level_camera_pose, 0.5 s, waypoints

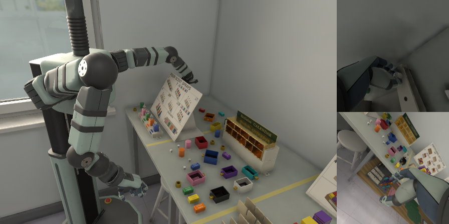R -111 608 549, -1 100 -1, 93 1 38, 48, tips 13 9 105, 20 69 105, 6 70 105, -8 33 55. L 89 640 1498, 0 100 0, 64 0 -77, 15, tips 12 -25 105, 20 -53 106, 5 -53 105, -8 -34 55. Base. Camera 708, 1 46 89, 100 -2 0
R472652387499600499593501538048t500500500i500500500m500500500r500500500 L522660624500600500564500423015t500500500i500500500m500500500r500500500 B500500500

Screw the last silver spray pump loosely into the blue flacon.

R472652387499600500593501538048i500499500 L522649624500600500564500423000t501492498i499506498m500503499r500500497
